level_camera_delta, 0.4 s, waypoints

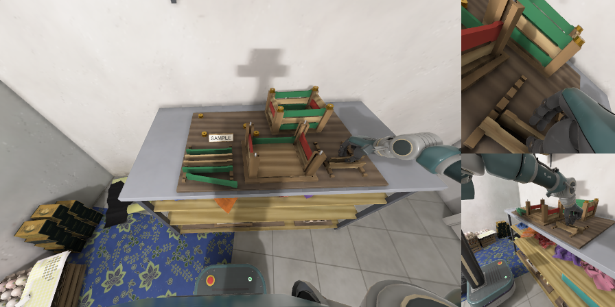R 459 506 387, -1 100 5, -9 -5 99, 15, tips 15 32 124, 23 62 126, 6 62 125, -10 40 66, -22 39 59. Base. Camera 1359, -2 77 63, 100 2 0

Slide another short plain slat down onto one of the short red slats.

R499511500500500500501t499500500i500499500m500500500r500500499l500500500 B500500500
